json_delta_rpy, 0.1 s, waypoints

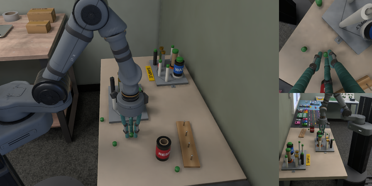R 390 -247 20, -1 0 -100, 63 78 0, 25. Base. Camera 11 -723 718, 52 58 -62, 75 -66 0

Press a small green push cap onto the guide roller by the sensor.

{"arm": {"position": {"x": -0.4, "y": -0.4, "z": -4.0}, "rotation": {"roll": 0.1, "pitch": -0.7, "yaw": 0.0}, "grip": 0.18}, "base": {"forward": -0.2, "left": 0.1, "turn_left": 0.0}}
